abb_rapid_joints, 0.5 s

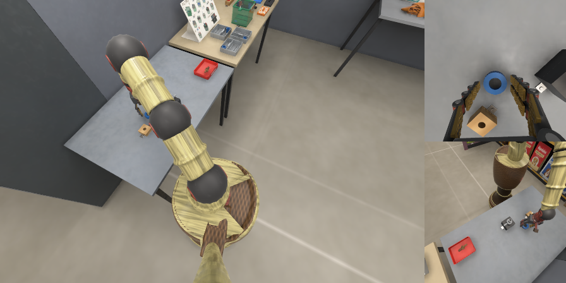R joints 41 51 9 82 0 38 -163, 551 -445 35, 0 0 -100, -85 -52 0, 75. Torso joints 263. Camera -7 122 935, 10 -45 -89, -97 -23 0
MoveAbsJ [40.7,50.9,8.6,81.7,0.5,38.4,-162.7], vmax, fine, tool0;
g_MoveTo 74.9;
Set_torso [262.9];

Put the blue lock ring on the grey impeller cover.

MoveAbsJ [40.7,51.7,9.0,81.3,0.5,37.3,-162.7], vmax, fine, tool0;
g_MoveTo 73.2;
